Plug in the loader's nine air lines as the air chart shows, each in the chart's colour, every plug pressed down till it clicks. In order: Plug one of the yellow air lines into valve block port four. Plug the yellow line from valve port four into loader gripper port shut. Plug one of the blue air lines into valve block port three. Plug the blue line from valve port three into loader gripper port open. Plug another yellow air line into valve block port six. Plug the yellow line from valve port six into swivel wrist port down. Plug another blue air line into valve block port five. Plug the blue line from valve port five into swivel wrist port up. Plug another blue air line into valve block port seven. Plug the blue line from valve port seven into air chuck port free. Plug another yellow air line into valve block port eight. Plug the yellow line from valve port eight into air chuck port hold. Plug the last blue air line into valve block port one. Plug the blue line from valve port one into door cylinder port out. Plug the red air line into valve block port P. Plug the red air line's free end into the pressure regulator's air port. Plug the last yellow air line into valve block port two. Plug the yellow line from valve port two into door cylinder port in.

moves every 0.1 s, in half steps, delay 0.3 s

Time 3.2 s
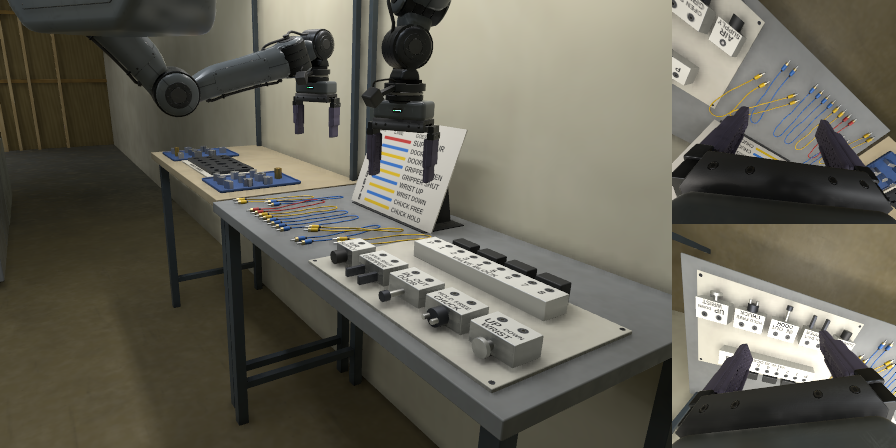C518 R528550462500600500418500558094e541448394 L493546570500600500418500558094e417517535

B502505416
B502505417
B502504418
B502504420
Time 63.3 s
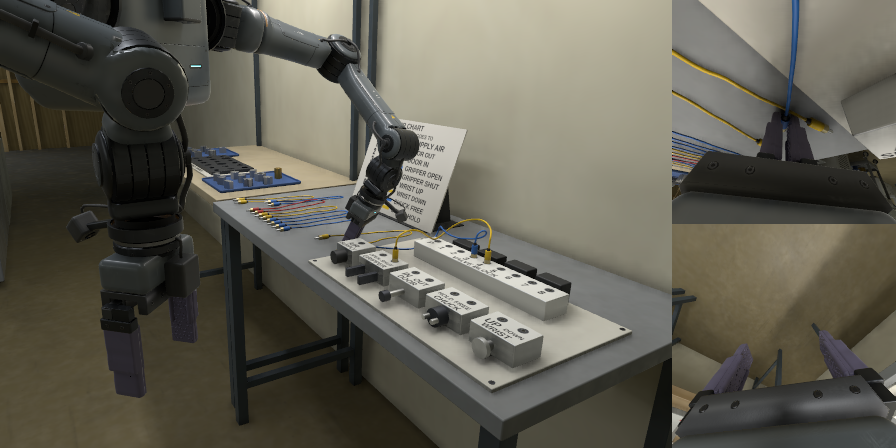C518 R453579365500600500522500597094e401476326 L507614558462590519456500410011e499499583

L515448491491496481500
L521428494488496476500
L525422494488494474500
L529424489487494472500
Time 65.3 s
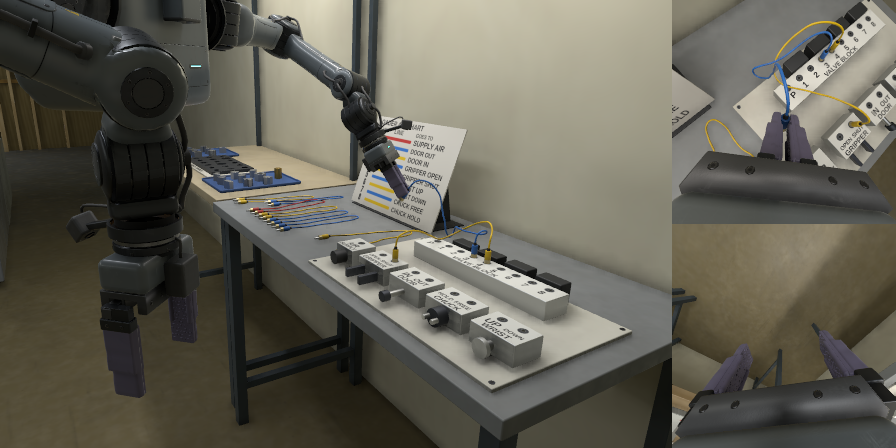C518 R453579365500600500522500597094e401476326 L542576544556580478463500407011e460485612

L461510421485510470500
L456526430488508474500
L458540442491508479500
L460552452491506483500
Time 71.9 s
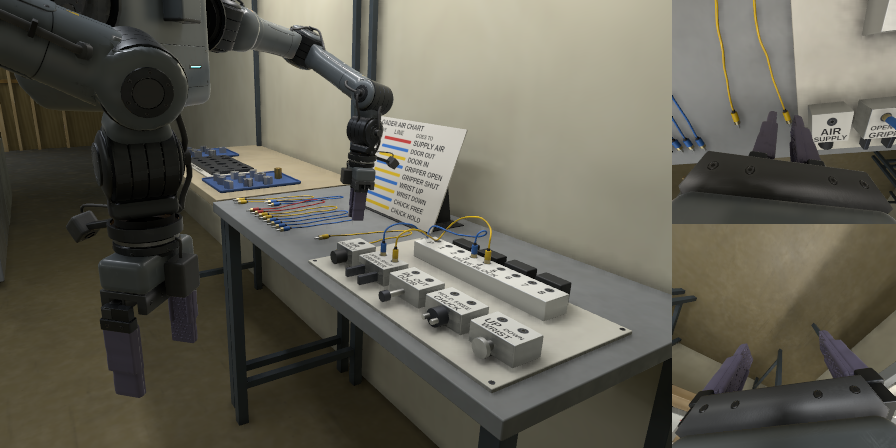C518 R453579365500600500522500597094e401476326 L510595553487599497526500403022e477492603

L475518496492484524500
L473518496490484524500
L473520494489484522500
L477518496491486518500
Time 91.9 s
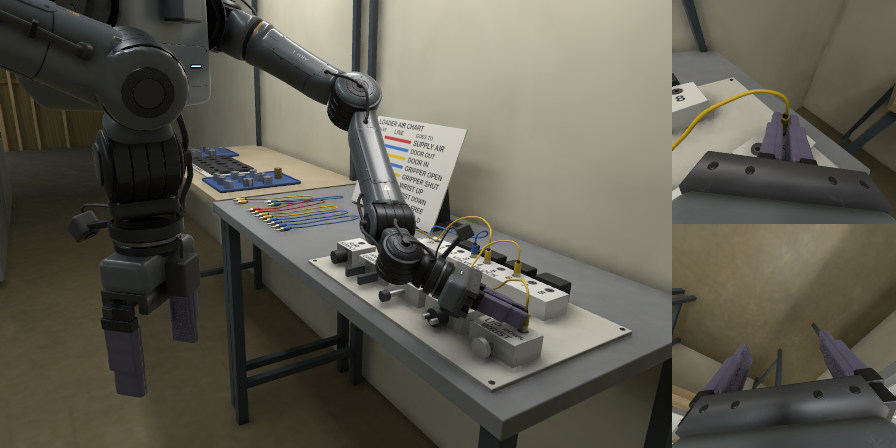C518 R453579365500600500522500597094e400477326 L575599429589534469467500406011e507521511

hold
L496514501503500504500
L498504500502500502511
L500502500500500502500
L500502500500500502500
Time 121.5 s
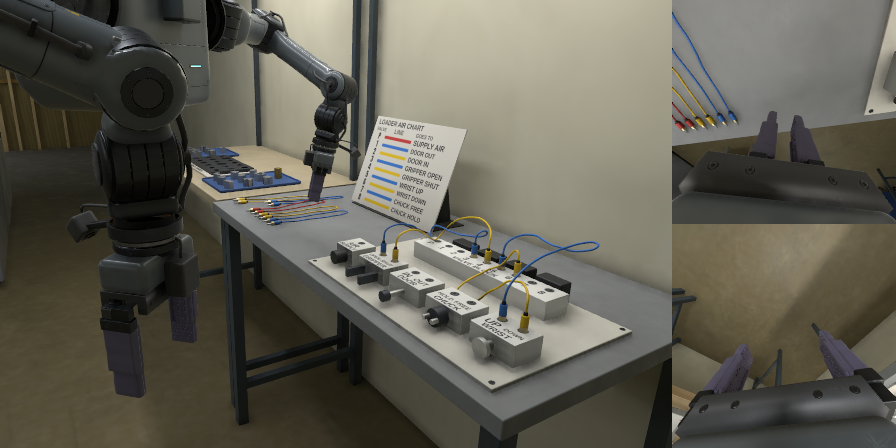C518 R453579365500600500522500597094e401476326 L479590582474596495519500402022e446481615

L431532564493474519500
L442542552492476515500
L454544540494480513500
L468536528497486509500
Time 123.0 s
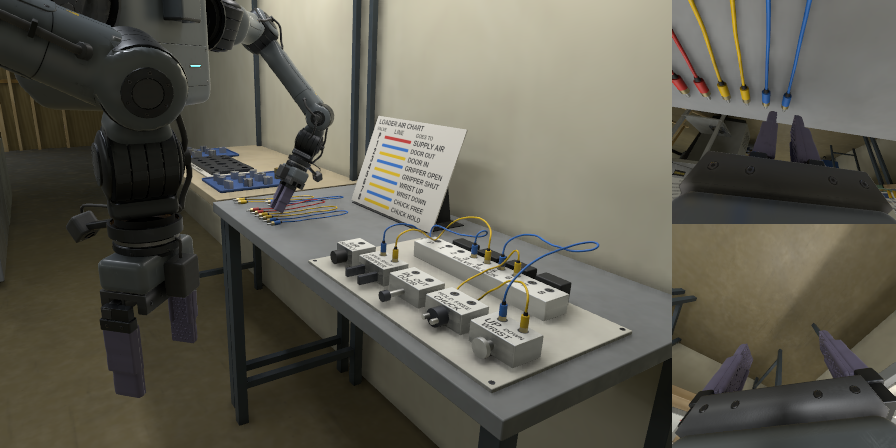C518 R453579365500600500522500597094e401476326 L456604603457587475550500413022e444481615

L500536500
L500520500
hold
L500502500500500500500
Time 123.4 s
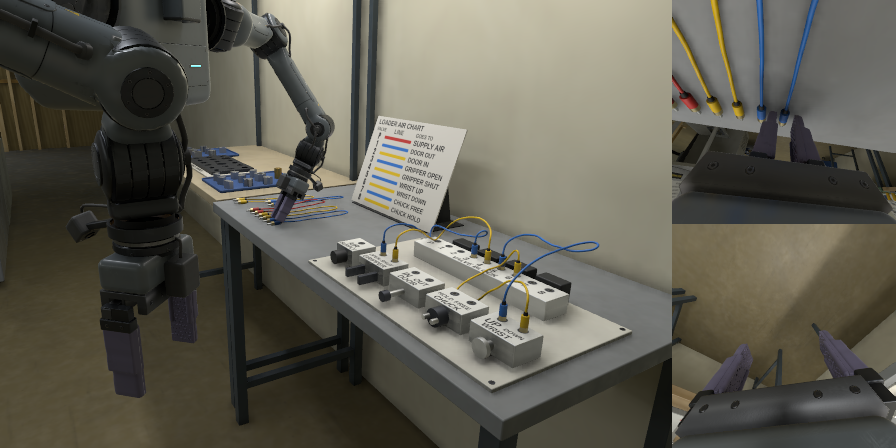C518 R453579365500600500522500597094e401476326 L456613603457587475550500414022e452485614

L500502500500500500478
hold
hold
hold
hold
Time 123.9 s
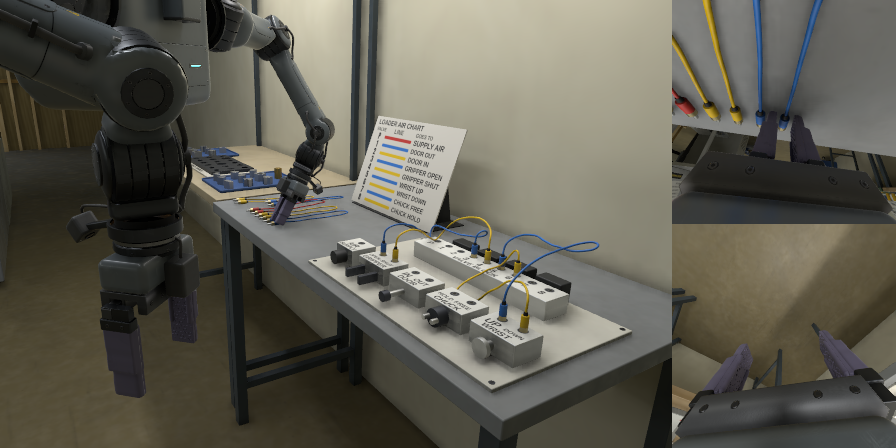C518 R453579365500600500522500597094e401476326 L456613603457586475550500414022e453486614

hold
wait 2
L507474491502502498500
L513446480503506495500
L521428470503512493500
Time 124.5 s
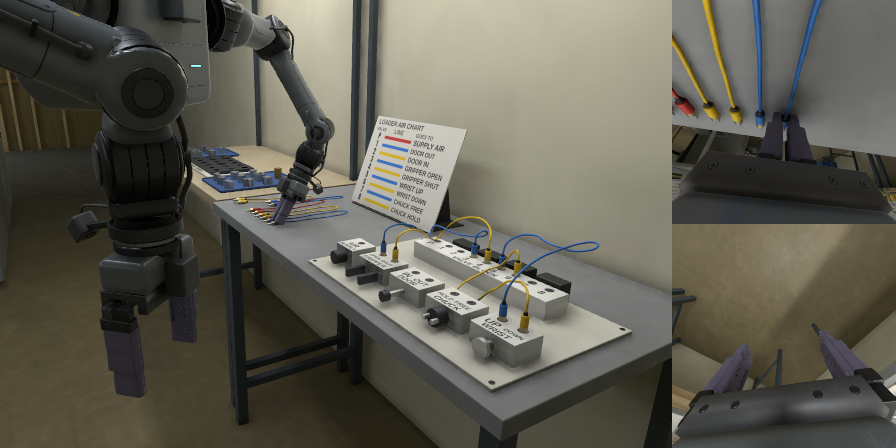C518 R453579365500600500522500597094e401476326 L456613603457587475550500414011e453486614

L530424459505514491500
L543434440506518487500
L553448427507522483500
L559460417507524481500
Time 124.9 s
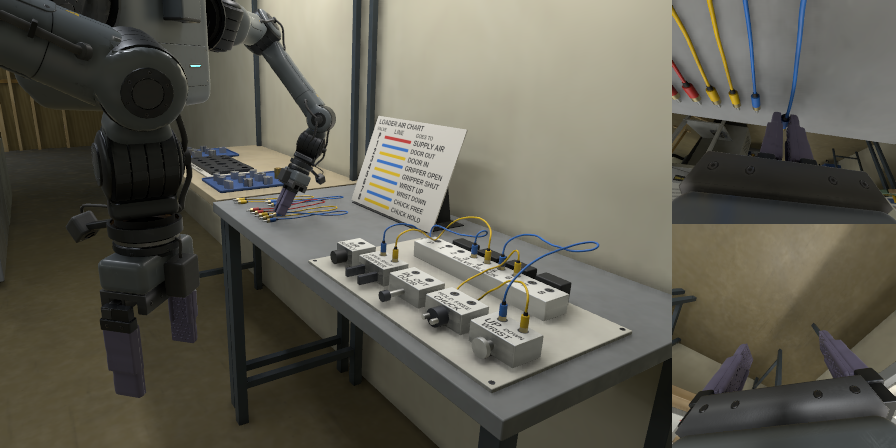C518 R453579365500600500522500597094e401476326 L460602598460589480545500411011e442480615

L561466415507524479500
L563468415506522477500
L565468414504522477500
L567470416504520475500
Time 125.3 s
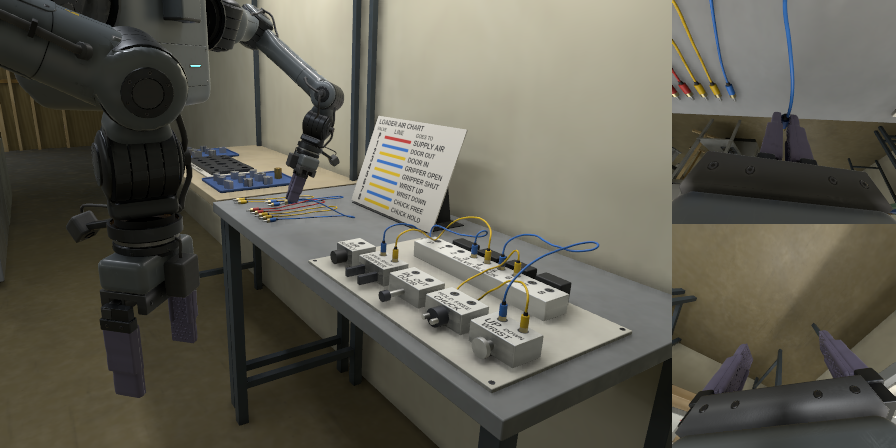C518 R453579365500600500522500597094e401476326 L471591582470595491530500404011e443479615

L569470416504518475500
L569470416502516475500
L572472417502514473500
L574472417501512471500
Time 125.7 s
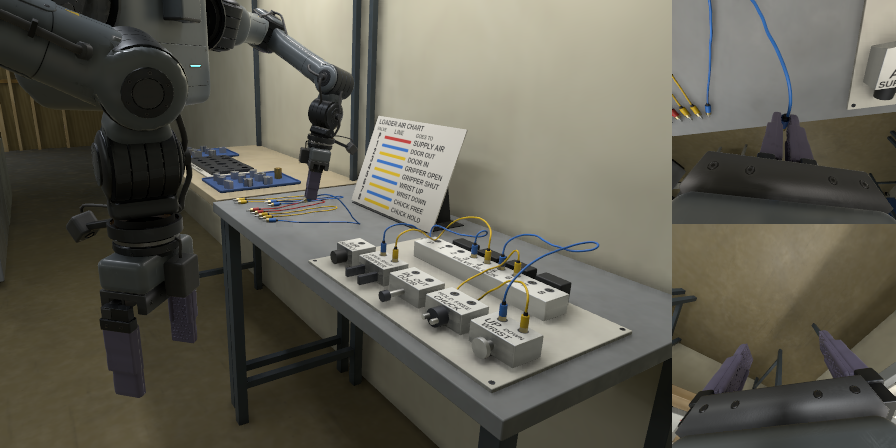C518 R453579365500600500522500597094e401476326 L486584564487599499514500401011e454483613

L576474417499512472500
L576476417500510474500
L578478418499508472500e583510448
L582482420499506472500e580506446
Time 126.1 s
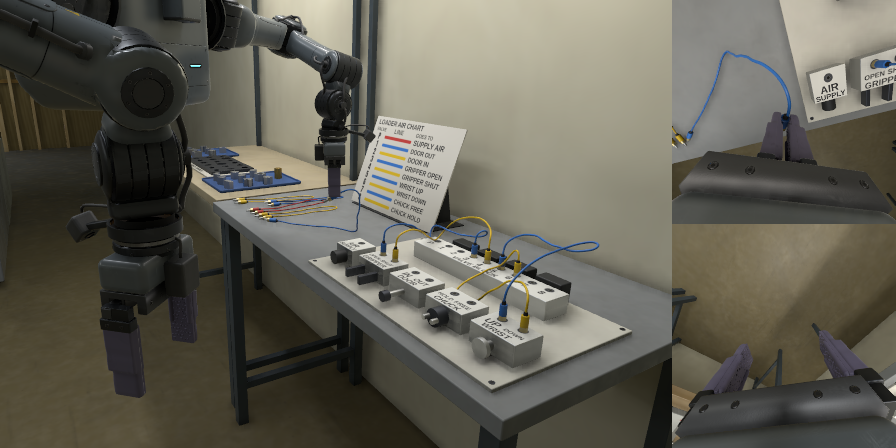C518 R453579365500600500522500597094e401476326 L502578545507600500504500400011e471487607

L584486421499504472500
L585490423499502472500
L587494425499500470500
L587496427499498470500
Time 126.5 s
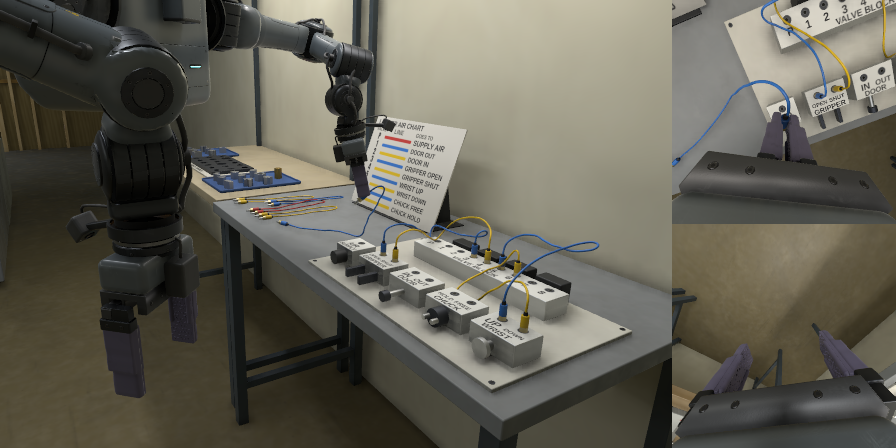C518 R453579365500600500522500597094e400477326 L520573528528596500498500400011e489489596

L587496427499498470500
L590496429499496472500e549512429
L590498431499494472500e545510426
L590498433499492472500e538516423
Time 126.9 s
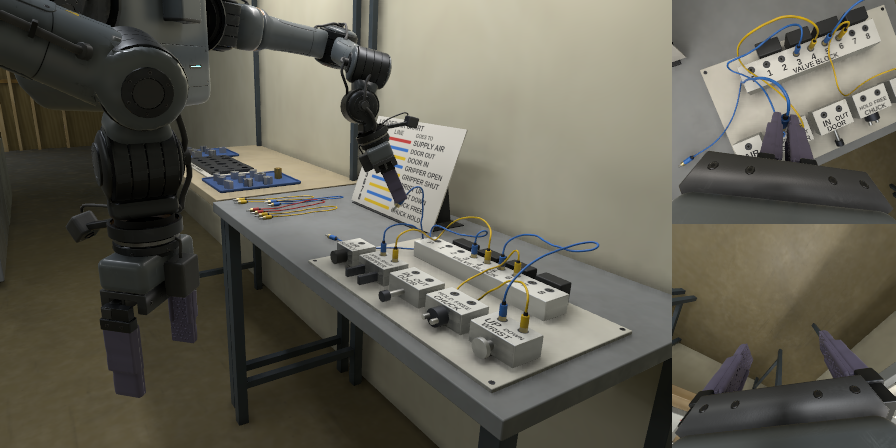C518 R453579365500600500522500597094e401477326 L539572511548588500498500400011e502493581

L591500435499490472500e534518422
L593502436501490471500
L591502438501488471500
L591502438502488473500
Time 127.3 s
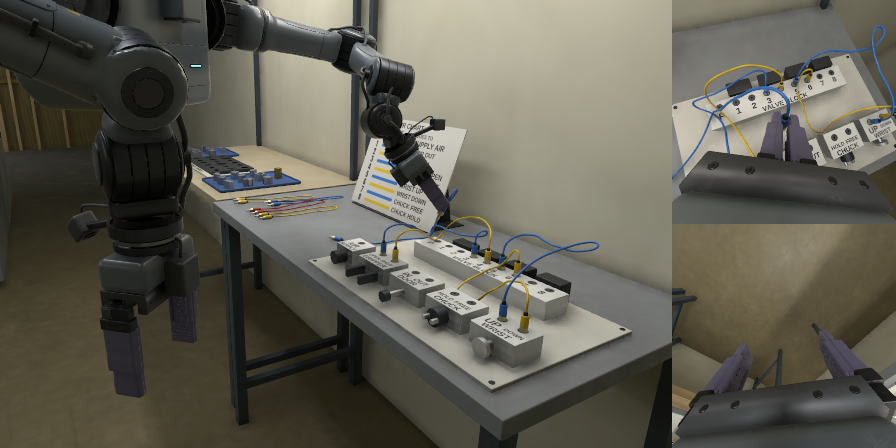C518 R453579365500600500522500597094e401477326 L559571496565576502504500400011e512496564

L589506439504488473500
L580520446504490475500
L564536457503492481500
L541554475502496488500
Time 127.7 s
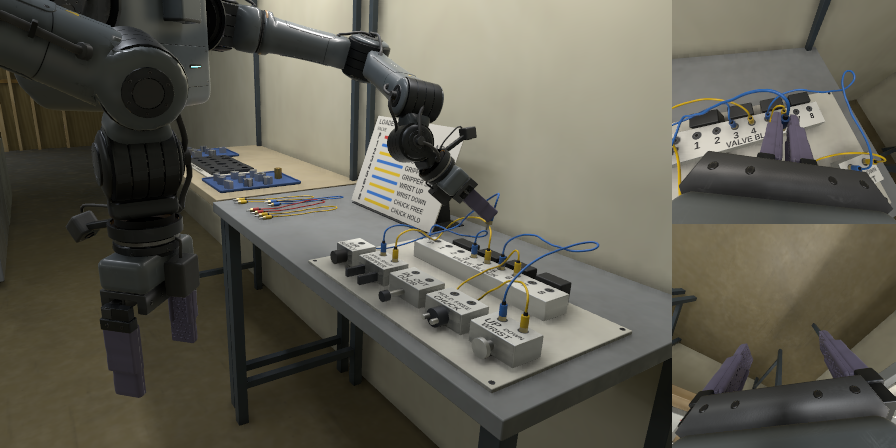C518 R453579365500600500522500597094e400477326 L580572482579561510513500401011e517500544

L519568491501498494500
L509572503
L508566509
L517540517
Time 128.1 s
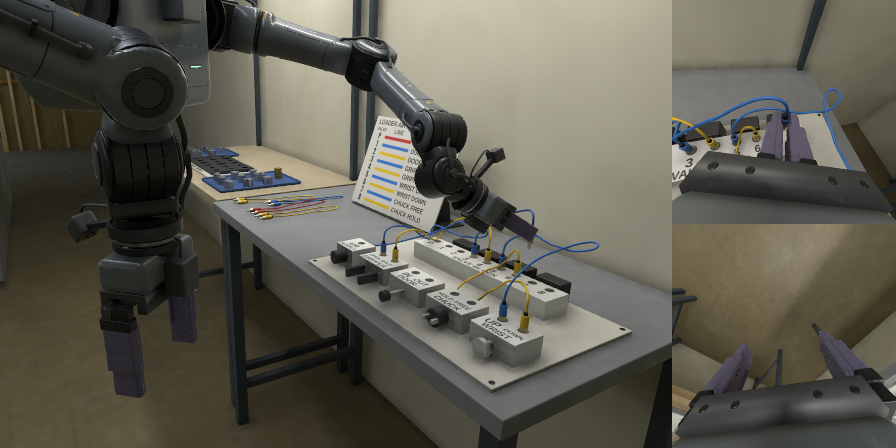C518 R453579365500600500522500597094e400477326 L592581473585550516518500402011e516504529

L522516521
L517502517
hold
hold
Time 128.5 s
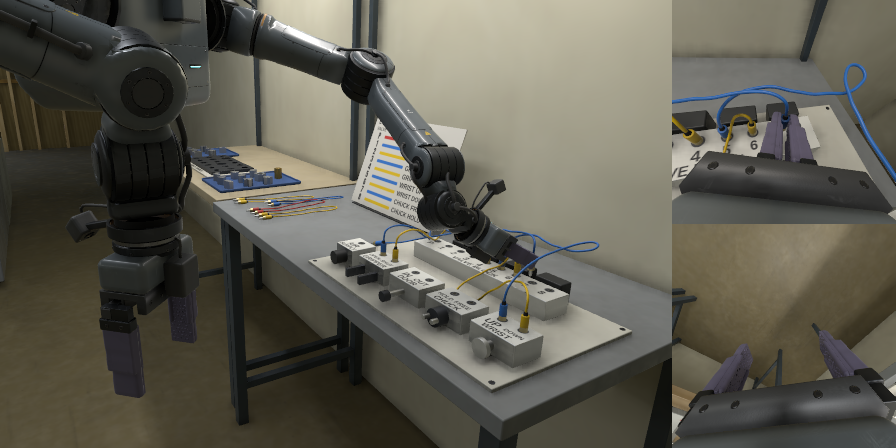C518 R453579365500600500522500597094e400477326 L595592475585550516518500402011e515508526

hold
hold
hold
hold
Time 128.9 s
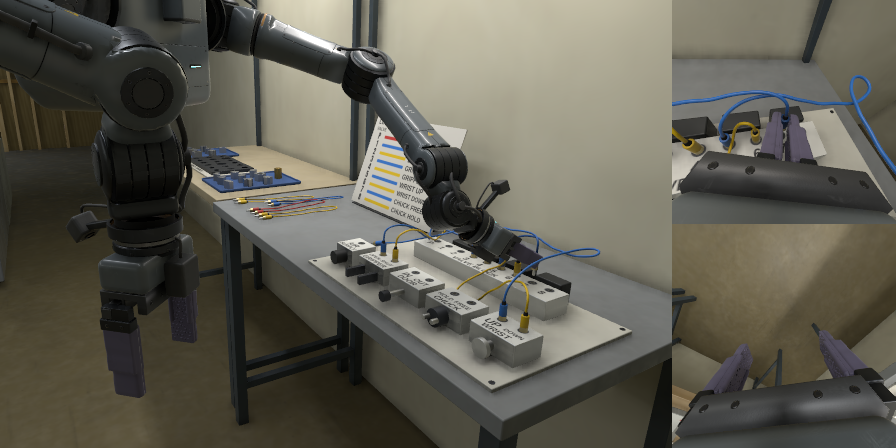C518 R453579365500600500522500597094e400477326 L596592477585550516518500402011e515507526

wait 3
L502508498
L502516498
L500518498
L500514500
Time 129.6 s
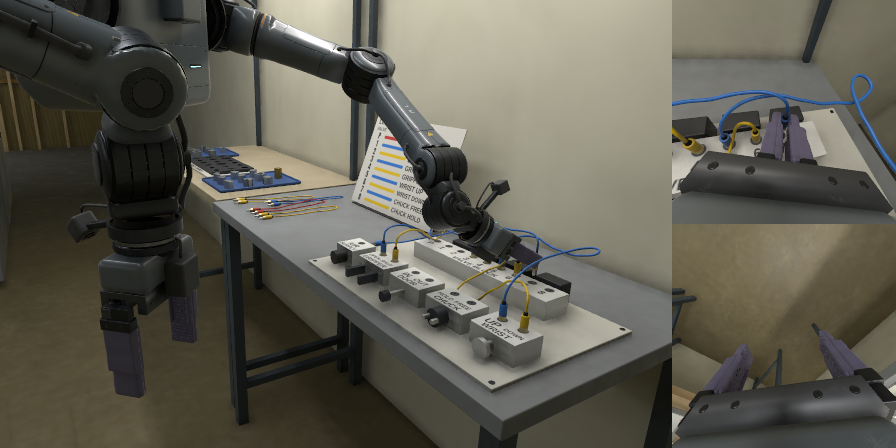C518 R453579365500600500522500597094e400477326 L596592477585550516518500402011e515508526

L500514500
L498516500
L496520501500502502500
L494526501
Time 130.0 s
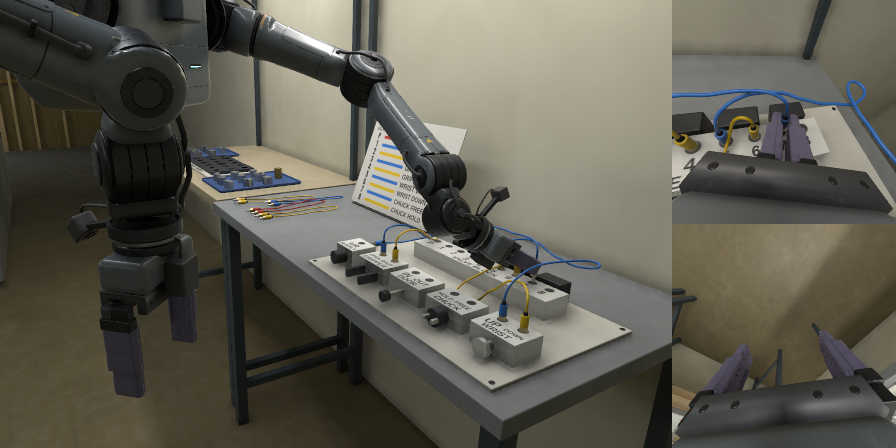C518 R453579365500600500522500597094e400477326 L596596477585550516518500402011e514510524

L492528501499500504500
L490532502499500506500
L490526500
hold
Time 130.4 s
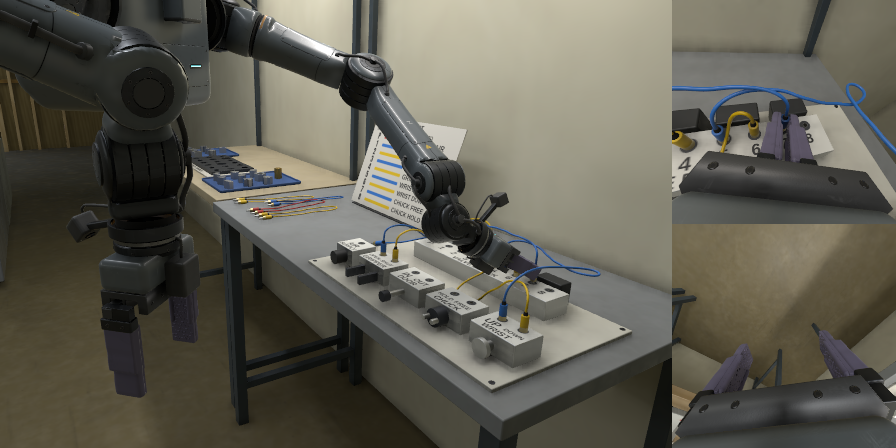C518 R453579365500600500522500597094e400477326 L596598477586549516518500402011e514512523

hold
hold
hold
hold
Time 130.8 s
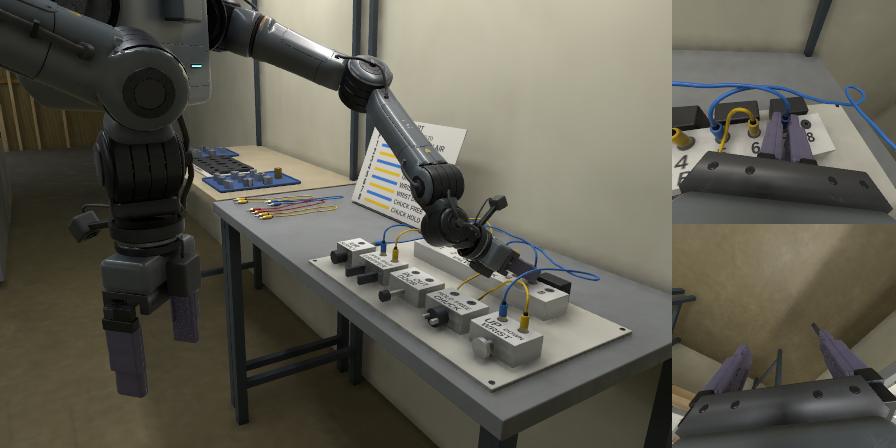C518 R454579365500600500522500597094e400477326 L596599477586549516519500402011e514512523

L496514501501502504500
L500504500500500500511e501496492
L500502500
hold
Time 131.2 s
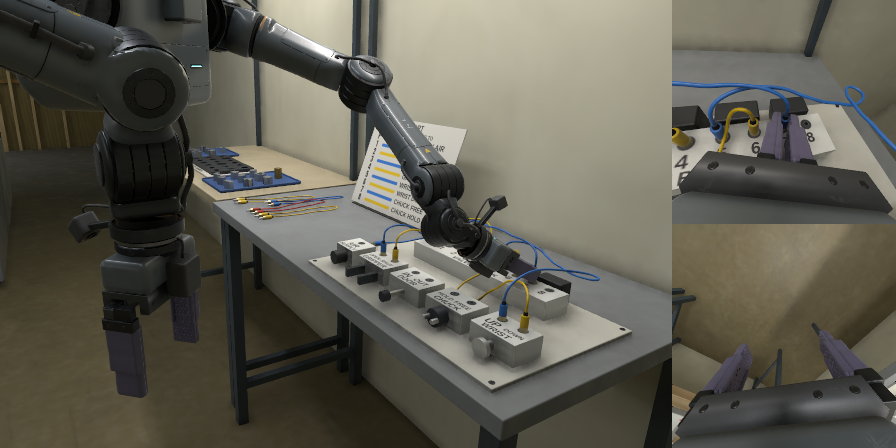C518 R454579365500600500522500597094e400477326 L596599477586549516519500402011e514512523

hold
hold
hold
hold
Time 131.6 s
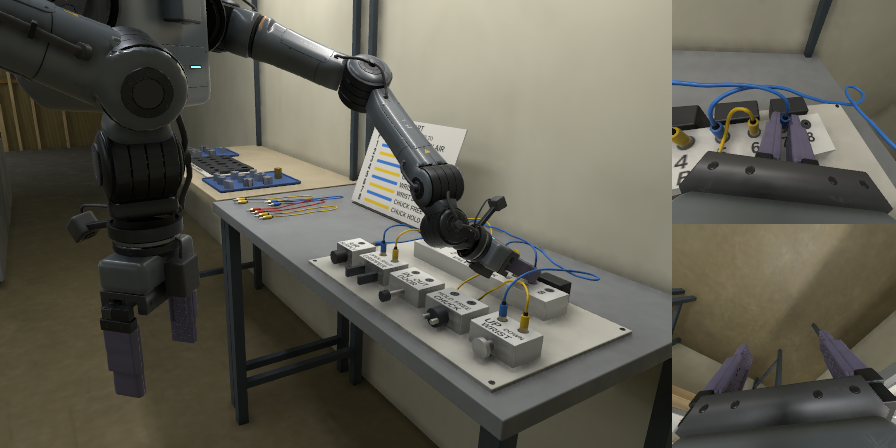C518 R453579365500600500522500597094e400477326 L596599477586549516519500402022e514512522

hold
L477486496
L455470495
L449454508499504506500
L452440526498508512500
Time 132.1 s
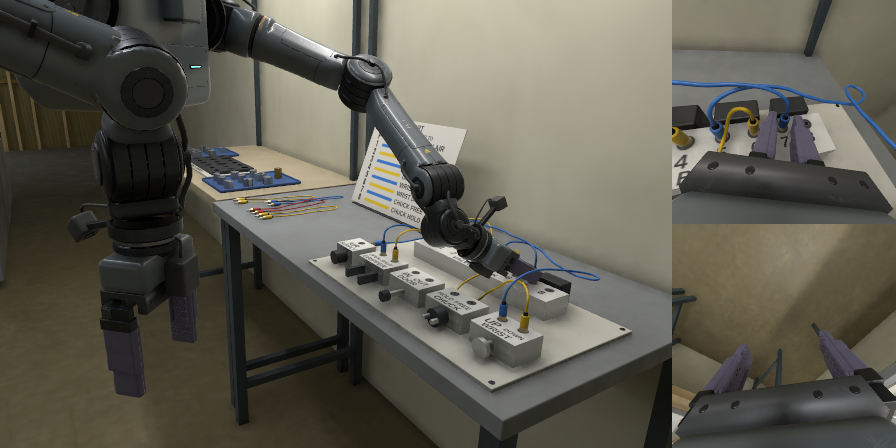C518 R453579365500600500522500597094e400477326 L594598476586549516519500402022e514511523

L459430549497512519500
L466432564498514525500
L479448582499516529500
L487466595499518531500
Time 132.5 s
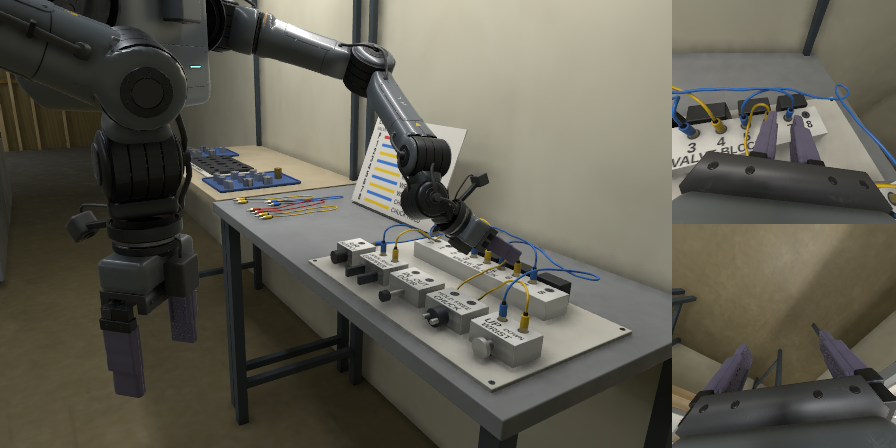C518 R453579365500600500522500597094e400477326 L583586481582556510513500401022e517502541

L490480601499520533500
L490488599502520534500
L483492594502520534500e461460581
L476494587501520532500
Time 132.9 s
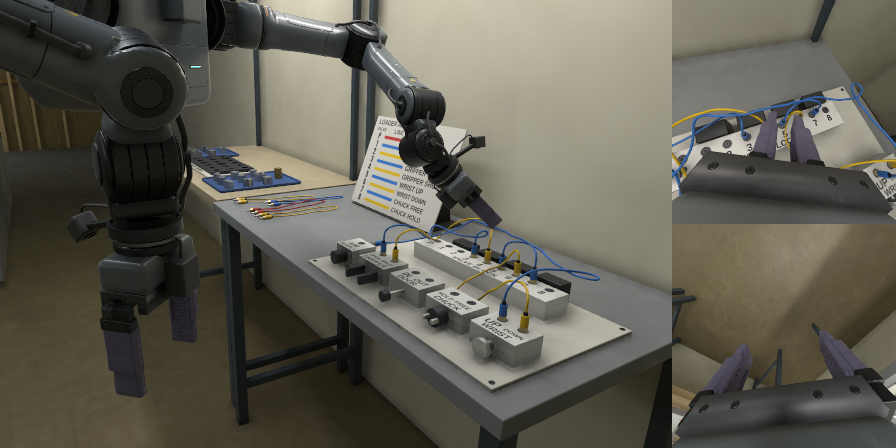C518 R453579365500600500522500597094e400477326 L580577501568573500499500400022e512489566

L469498582503520532500
L462500575505520534500
L457500570507520533500
L454500566509520531500
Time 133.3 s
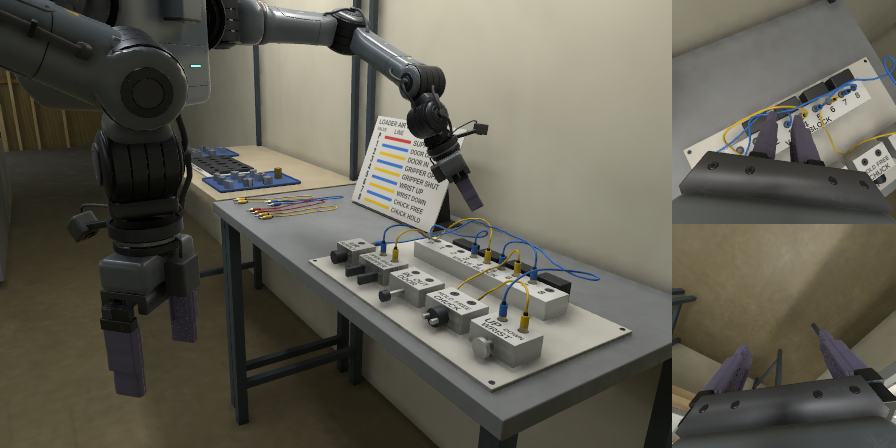C518 R453579365500600500522500597094e400477326 L574576520548588492484500401022e503482581

L447506561511518531500
L445510558511518531500
L442518554511520533500
L439524550513520530500e503494495
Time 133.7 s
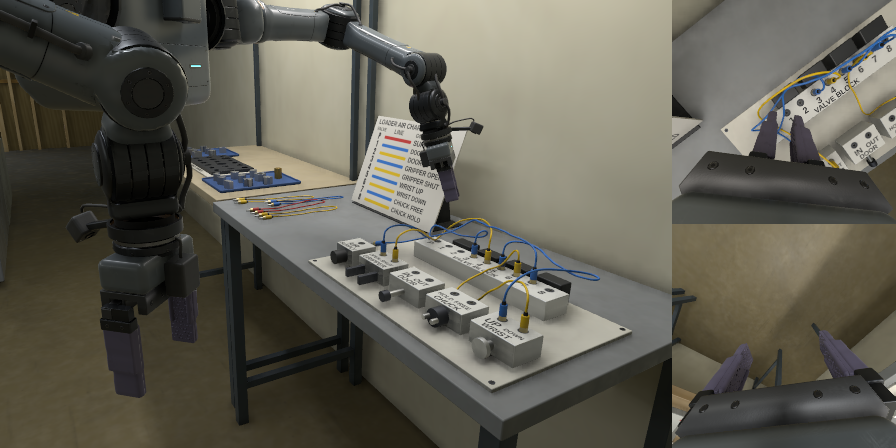C518 R453579365500600500522500597094e400477326 L564576535524597492469500405022e498479587

L436532545515518530500e511494490
L434542543517518530500
L432550542517520530500
L432554542517518528500
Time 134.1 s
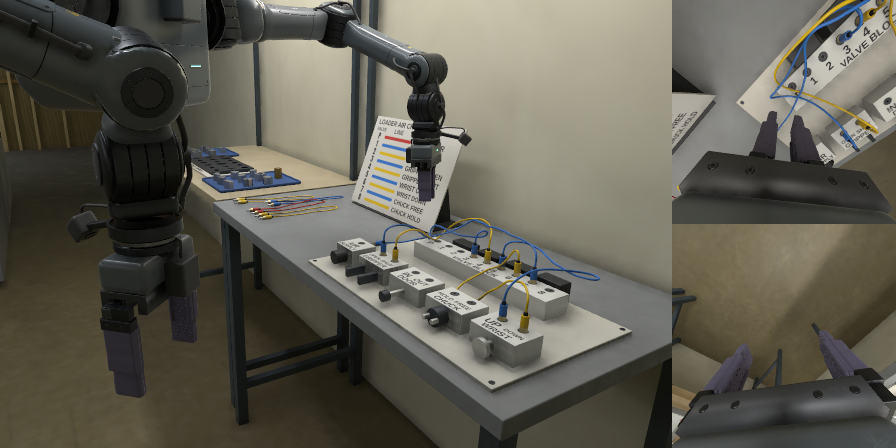C518 R453579365500600500522500597094e400477326 L550581546501600500455500410022e498478587

L439558534516516524500
L446562529516516522500
L453558522513514518500
L464546516510510513500
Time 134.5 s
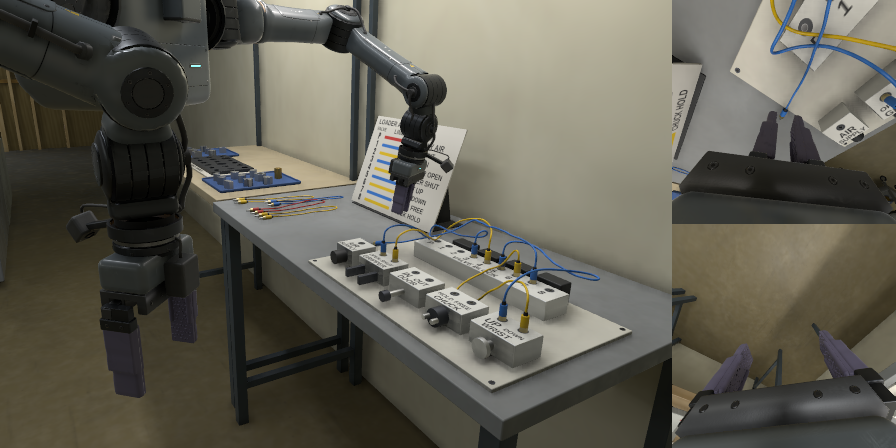C518 R453579365500600500522500597094e401476326 L536593554481597513444500417022e502483582

L480526511507504507500
hold
L502500500500500500500
hold
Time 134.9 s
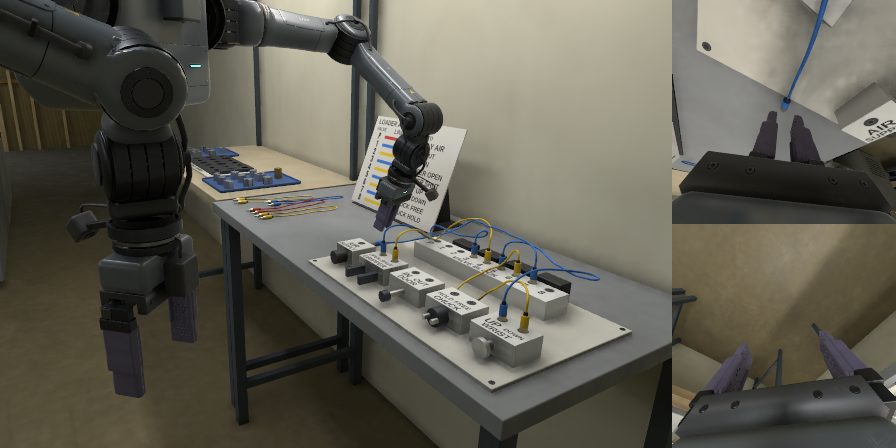C518 R453579365500600500522500597094e401476326 L528603558472594522437500422022e505488577

hold
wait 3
L500512500495504495500
L500524500490506489500
L496530501490506487500
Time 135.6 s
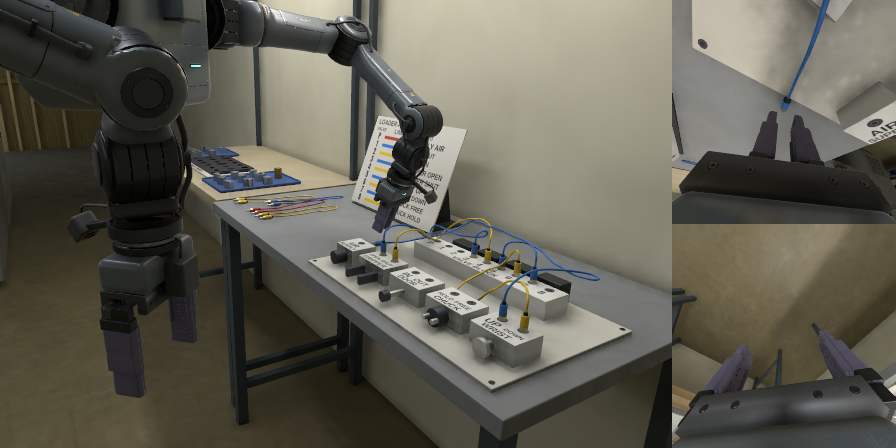C518 R453579365500600500522500597094e401476326 L528603558472593522437500422022e505488577

L498532500492506489500e478520526
L500532498495504495500
L500528500
L500516498
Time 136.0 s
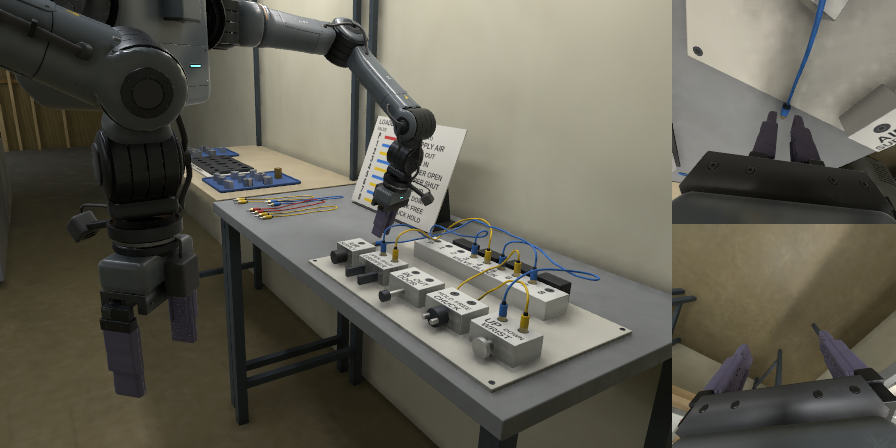C518 R453579365500600500522500597094e401476326 L528608558480596518434500425022e502491582

L500504500500500498500e495508505
L500502500
L500502500500500500478
hold
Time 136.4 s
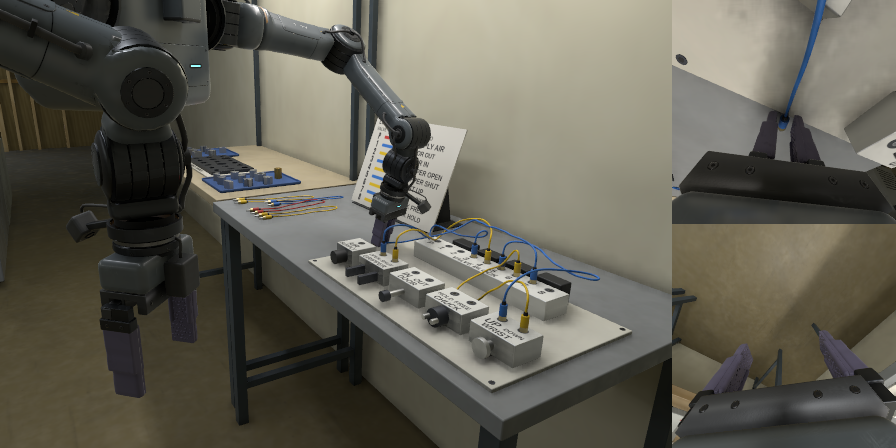C518 R453579365500600500522500597094e401476326 L528612558482597516433500425022e501494582

hold
hold
hold
hold
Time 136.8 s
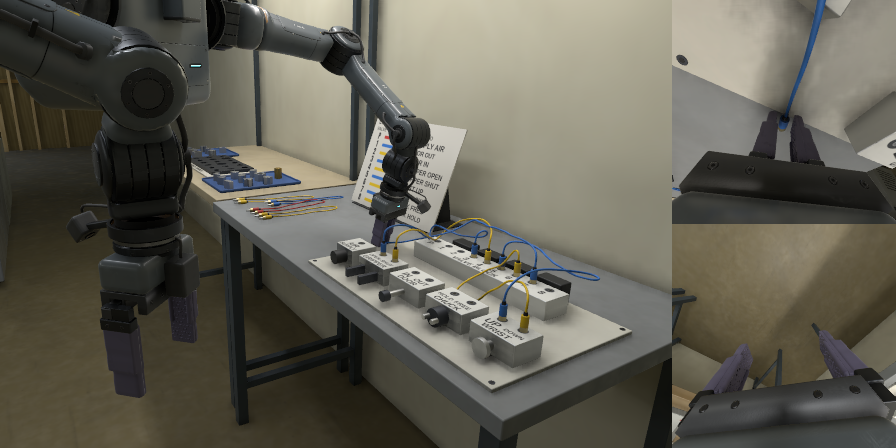C518 R453579365500600500522500597094e401476326 L528613558482597516433500426013e501494582

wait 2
L503472495497500496500
L509440490495498495500
L514418486495498493500
L515410479493498493500
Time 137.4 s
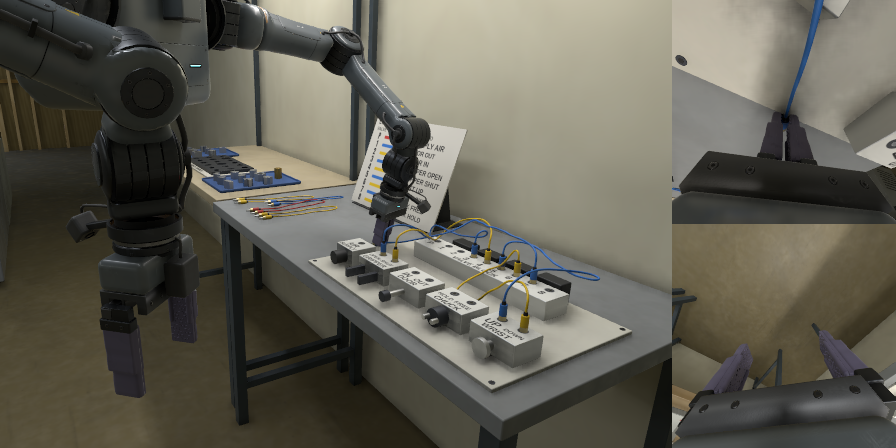C518 R453579365500600500522500597094e401476326 L528612558482597516433500425011e500493584

L516410471490498491500
L520414462488496488500
L530418446485494482500
L535426431480494477500
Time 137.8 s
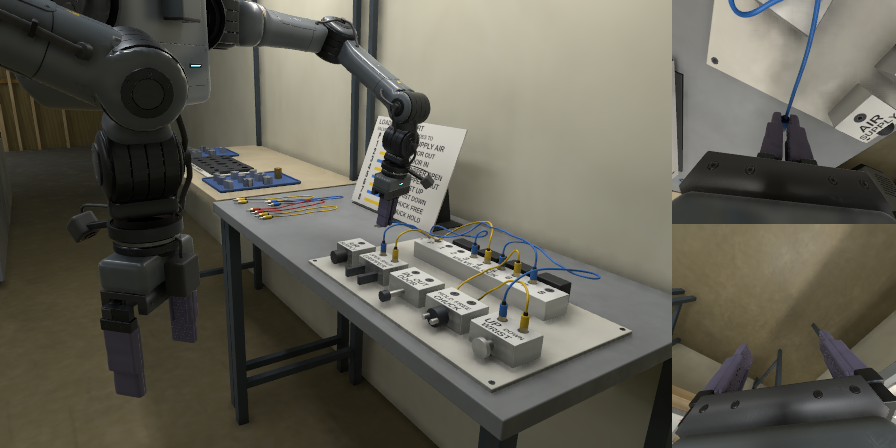C518 R453579365500600500522500597094e401476326 L531594554488599511434500424011e495485591

L538440421477492473500e486482510
L539452417477490471500e493486505
L538464413477490471500
L534474409477490471500
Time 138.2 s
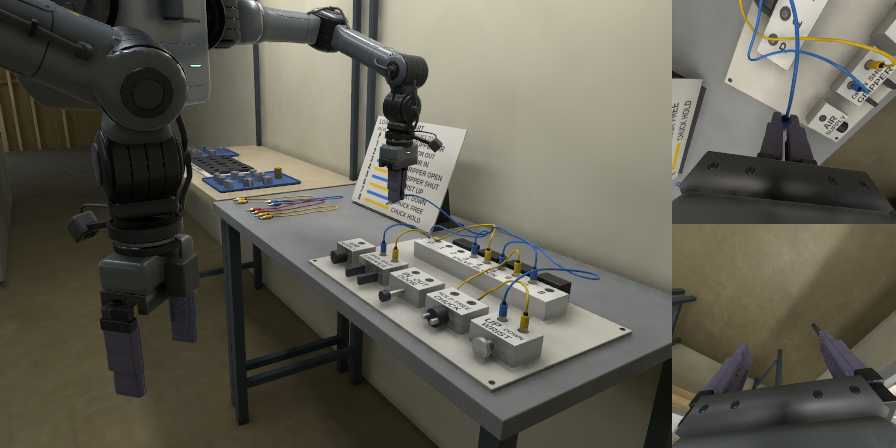C518 R453579365500600500522500597094e401476326 L537577541503600498438500422011e491480594

L531486406479488471500
L529494402481488469500
L526500398481486469500
L526500398481484471500
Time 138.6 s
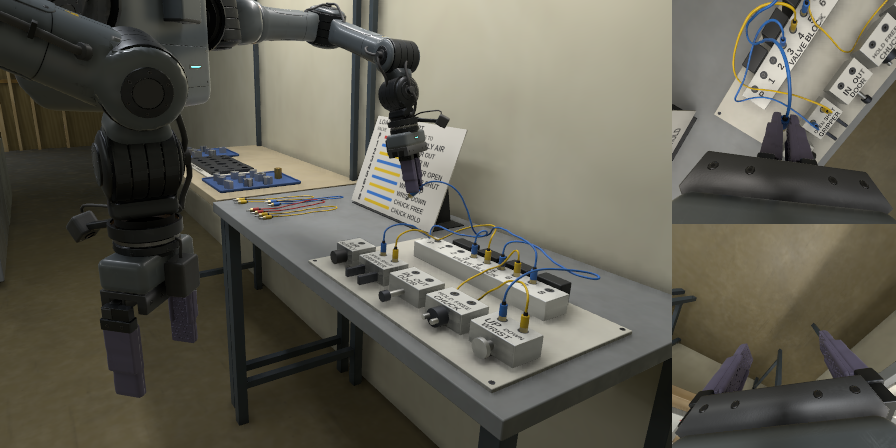C518 R453579365500600500522500597094e400477326 L546569522526595483444500417011e492480593

L524502397483484470500e546520446
L521504395485482470500e552524431
L521506393487482470500e553534416
L521508393489480469500e553542402
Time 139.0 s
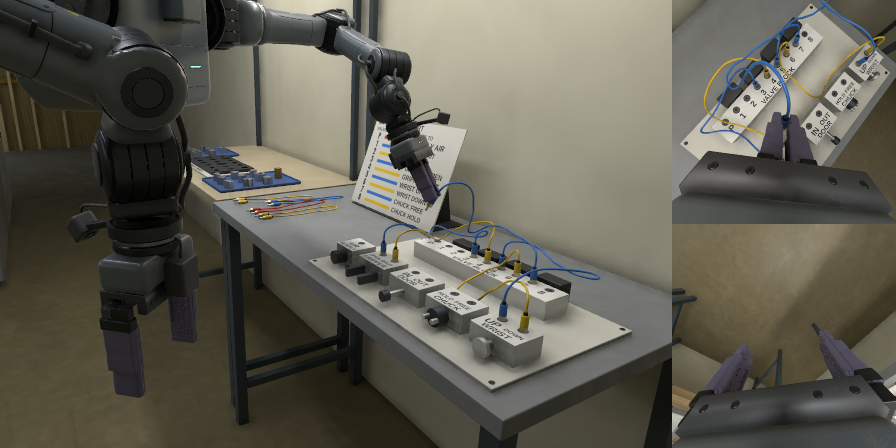C518 R453579365500600500522500597094e401476326 L552569500548584475454500411011e501485584

L519510395489480469500e545544393
L515514396491480471500
L513532409494482475500
L512548425494484479500
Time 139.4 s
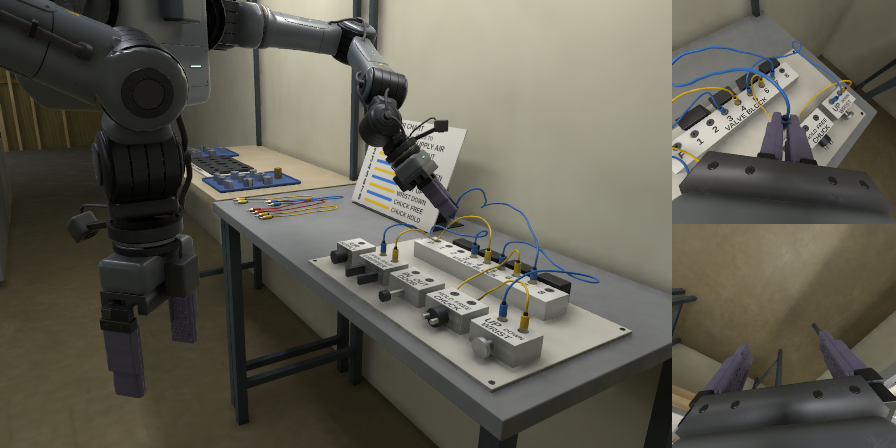C518 R453579365500600500522500597094e401476326 L557570476569568476468500405011e512493563

L508564450497488484500
L505572467498494490500
L503568479499496494500
L504556487501498496500
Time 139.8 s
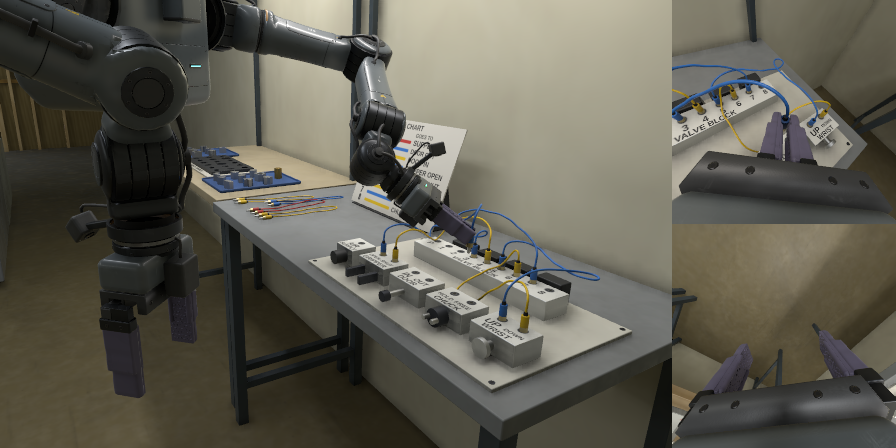C518 R453579365500600500522500597094e401476326 L560578458583554483480499402011e516502541

L501534494
L500512498500500500500
hold
hold
